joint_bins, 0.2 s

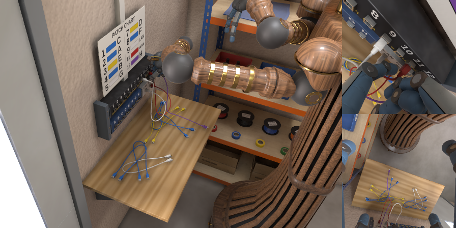R joints -73 104 57 136 -132 -113 -138, 355 -165 592, -19 15 -97, 43 90 5, 195, tips 0 -110 179, 109 0 179, 0 109 179, -109 0 179. L joints 21 97 -108 105 -126 63 96, 768 -53 313, 57 -13 -81, 82 1 57, 0, tips 0 -21 148, 17 0 180, 0 24 105, -21 -1 179. Torso joints 479. Base. Camera 266 1226 1254, 22 -72 -66, -94 -34 5

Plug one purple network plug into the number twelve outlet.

128 128 128 128 128 128 128 255 128 128 128 128 128 128 128 128 128 128 128 128 128 128 128 128 128 128 128 0 128 128 126 122 128 125 128 128 128 127 129 128 128 128 128 128
